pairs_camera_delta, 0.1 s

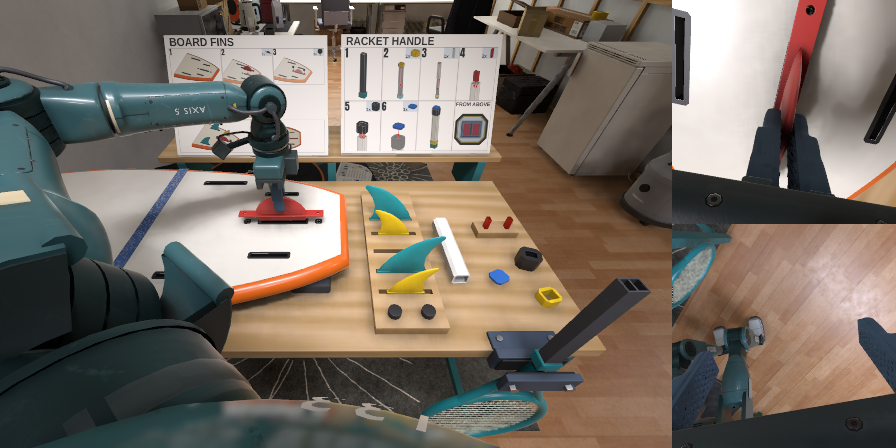R 572 158 94, 0 73 68, 78 43 -46, 110. L -116 -44 608, 0 73 68, -1 -68 73, 7. Base. Head 39 43. Camera 506, 0 -73 -68

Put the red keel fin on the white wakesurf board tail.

R: position x=+0 y=+0 z=+0 | L: position x=+1 y=+3 z=+4 grip=-7 | base forward=+0 left=+0 turn_left=+0.0
